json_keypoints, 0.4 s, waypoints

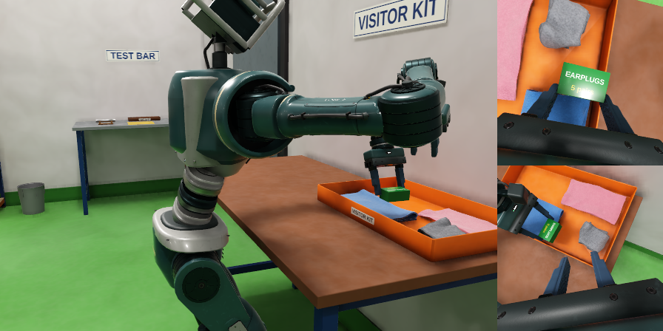R 474 -226 266, 41 30 -86, 59 -81 0, 36. L 521 -50 117, -2 -37 -93, -100 5 0, 69. Base. Camera -249 -1028 434, 32 93 -20, 95 -32 -1
{"right": {"points": [425.7, -262.1, 369.5, 457.9, -203.9, 265.8, 491.0, -249.1, 265.9]}, "left": {"points": [523.1, -5.8, 228.6, 476.1, -48.1, 117.3, 564.9, -52.8, 117.2]}, "base": [0.0, 0.0, 0.000]}

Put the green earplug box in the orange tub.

{"right": {"points": [425.7, -262.4, 369.5, 457.9, -204.0, 265.8, 491.0, -249.2, 265.8]}, "left": {"points": [557.8, -48.8, 179.7, 513.3, -92.9, 68.4, 600.5, -94.3, 68.3]}, "base": [0.0, 0.1, 0.000]}
